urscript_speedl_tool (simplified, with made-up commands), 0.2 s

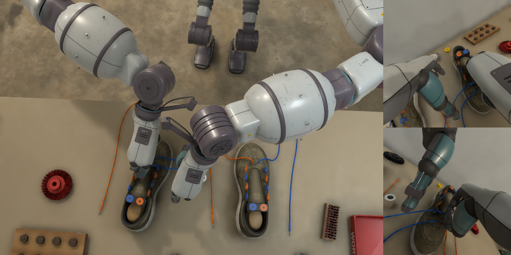R -143 936 161, -16 97 -19, -27 -23 -94, 0, tips 24 48 134, 28 64 136, 9 55 79. L -40 910 127, -14 96 24, 20 -21 96, 80, tips 22 10 153, 22 -127 153, 8 -54 93. Base. Camera 1023, -1 96 27, 100 1 0

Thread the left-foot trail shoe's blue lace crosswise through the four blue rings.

right: speedl(in_tool([-0.026, 0.007, -0.015, 0.00, 0.00, 0.00]), a=5)
right: rq_move(254)
right: set_thumb([0.000, 0.000, 0.000])
right: set_index([0.000, 0.000, 0.000])
right: set_middle([0.000, 0.000, 0.000])
left: speedl(in_tool([0.000, 0.000, 0.000, 0.00, 0.00, 0.00]), a=5)
left: rq_move(116)
left: set_thumb([0.000, -0.035, -0.001])
left: set_index([0.000, 0.033, 0.004])
left: set_middle([0.000, 0.000, 0.000])
set_base([0.000, 0.000, 0.00])
